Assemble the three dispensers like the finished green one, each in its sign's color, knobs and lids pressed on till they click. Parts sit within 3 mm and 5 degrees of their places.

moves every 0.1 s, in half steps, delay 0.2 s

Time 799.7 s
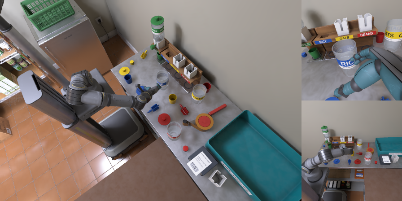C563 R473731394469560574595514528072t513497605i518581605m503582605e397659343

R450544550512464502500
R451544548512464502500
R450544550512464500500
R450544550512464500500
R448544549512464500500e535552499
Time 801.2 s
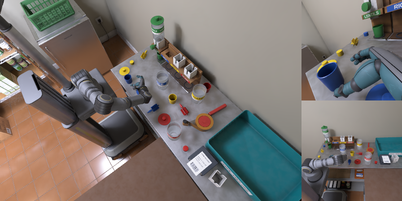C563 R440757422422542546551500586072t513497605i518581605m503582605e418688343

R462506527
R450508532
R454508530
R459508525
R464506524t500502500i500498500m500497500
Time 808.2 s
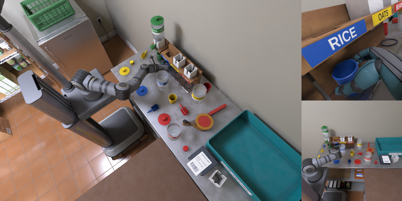C563 R506758459547543577586499448065t513499605i518577606m503576606e436704371

R482484470
R466472454497500501500
R447468450494498503500
R426470468484498509500t500504500i500496500m501496500
R403478497471496516500e492434489
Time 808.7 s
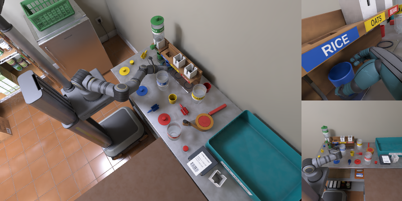C563 R503756454547543577586499448067t513500605i518579606m503579605e434701366

R388486525461496522500t500504500
R382490540454494525500t500504500m500499500
R385494551453494527500t500501500
R388492562452494529500t500504500i500498500m500498500e518454588
R399492577451494528500t500499500i500499500m500499500e520476609
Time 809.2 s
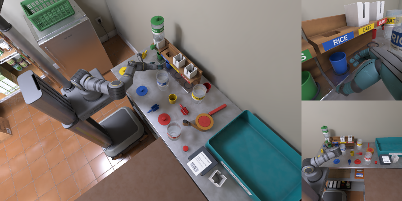C563 R481751453539564566587498451058t513504605i518575606m504575605e433687365

R410492592451494528500e517490626
R422492605452494526500i500501500e509500644
R429492612453494527500e497510651
R444494593463496521500
R468496553479498513500
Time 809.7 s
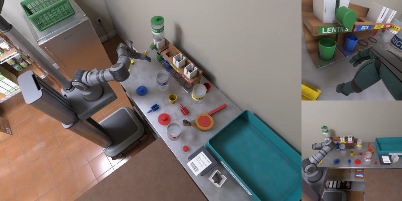C563 R458751470520591537589499455057t513504605i518574606m504574606e437681391

hold
hold
hold
R501500498
hold
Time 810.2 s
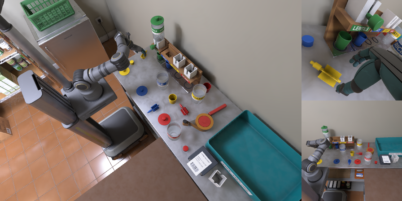C563 R451750482510597521590500457058t513504605i518575606m504574606e435682407

hold
R501500498
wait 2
R506518510502498501500
R512536520
R513546526
R513542523501498498500
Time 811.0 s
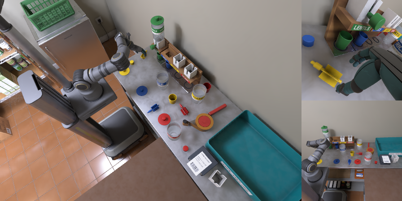C563 R451752483510597522590500457058t513504605i518575606m504574606e435683407

R510538519
R508534518t500503500i500499500m500497500
R508522511t500505500i500496500m500495500
R504510505m500495500
Rt500505500i500496500m500495500
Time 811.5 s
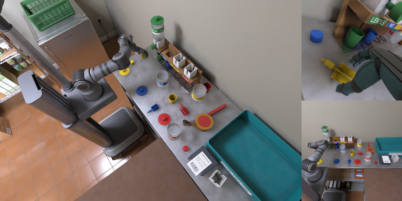C563 R454762488510597522591500458056t513505605i518574606m504573606e434688413

Rt500504500i500496500m500495500
Rt500504500i500496500m500495500
R500498500t500504500i500496500m500495500
Rt500504500i500495500m500494500
Rt500504500i500495500m500494500
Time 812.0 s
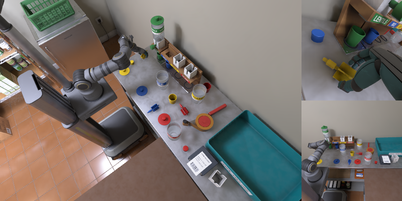C563 R454762488510597522591500458042t513512605i518568606m504565606e434689414

Rt500504500i500494500m500494500
Rt499504500i500494500m500499500
Rt499500500i500494500
Ri500494500
Ri500494500
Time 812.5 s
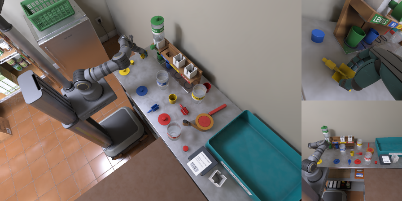C563 R454762488510597523591500458031t513515605i517560606m504560606e434689414

Ri500493500
Ri500493500
Rt500506499i500496498m500497499
Rt501512498i500494497m500496498
R499496497t501517497i500491496m500495498
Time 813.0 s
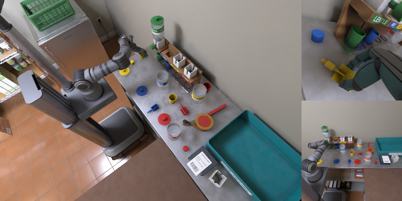C563 R454762488510597523591500458030t512514605i518553606m504560606e434689414

R498478487500490500500e507490474
R497460473500480500500t502516497i499491497
R495462456500462500500
R492478441500450500500
R489492432500442500500
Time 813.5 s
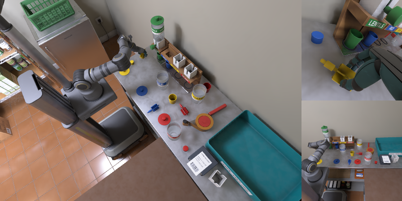C563 R453758485508597523594500466028t511515605i518554606m504558604e435687410

R487496429500442500500e497468384
R487498429499442502500e488472384
R487496429499440502500e477472385
R488496430500440500500e467470390
R486496431500440500500e457470399
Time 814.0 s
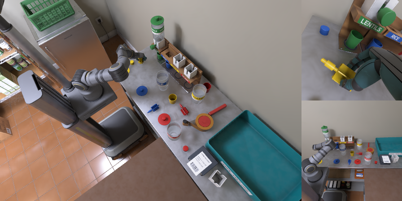C563 R450756470497597524599500510028t511515605i518554606m504558604e436678385

R488496431500442500500
R488498431500442500500
R488498431499440502500
R485500432499440502500
R484500434499440502500
